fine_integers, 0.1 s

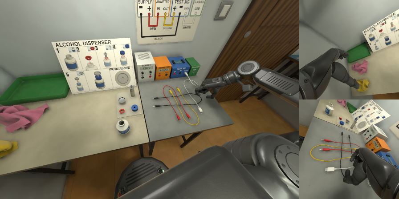R 310 -476 73, -3 9 -100, 65 76 4, 18, tips 17 24 107, 17 71 108, 6 44 74, -10 41 66, -21 39 60. L 460 383 480, 0 0 -100, -100 0 0, 96, tips 15 12 123, 21 -106 124, 4 -106 125, -13 -107 122, -28 -104 102. Base. Head -24 48. Camera 100 -33 513, 55 -27 -79, -40 -92 3
30957,-47575,7271,-10720,-28851,-1083,1846,1661,2379,10670,1676,7070,10770,638,4380,7387,-988,4054,6610,-2144,3891,5967,45953,38278,48020,22212,-22197,53,9600,1503,1198,12309,2111,-10565,12424,400,-10619,12530,-1255,-10691,12154,-2814,-10436,10223,0,0,0,-4138,8376

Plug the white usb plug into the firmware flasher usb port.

28742,-46761,5987,-6420,-29738,-561,1855,1653,2362,10669,1641,7070,10760,638,4395,7332,-990,4059,6611,-2158,3890,5940,45948,38277,48019,22204,-22189,54,9600,1501,1198,12309,2111,-10565,12424,400,-10619,12530,-1256,-10691,12154,-2815,-10436,10223,0,2,2,-4134,8374
